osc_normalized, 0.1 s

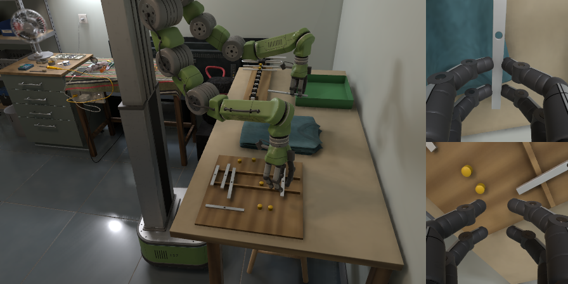R 493 -489 103, 6 -13 -99, 61 79 -7, 23, tips 18 -19 147, 18 20 147, -18 19 147, -18 -20 146. L 608 93 163, 0 0 -100, 38 93 0, 6, tips 18 11 146, 18 -11 146, -18 -11 146, -18 11 146. Base. Camera 396 -1351 827, -11 83 -54, 99 11 -4

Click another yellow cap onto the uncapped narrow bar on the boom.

[-0.016, -0.028, -0.037, 0.011, -0.025, 0.224, 0.63, 0.000, 0.000, 0.000, 0.000, 0.000, 0.000, 0.000, 0.000, 0.000, 0.000, 0.000, 0.000, 0.000, 0.000, 0.000, 0.000, 0.000, 0.000, 1.00, 0.000, 0.000, 0.000, 0.000, 0.000, 0.000, 0.000, 0.000, 0.000, 0.000, 0.000, 0.000, 0.000, 0.000, 0.000]
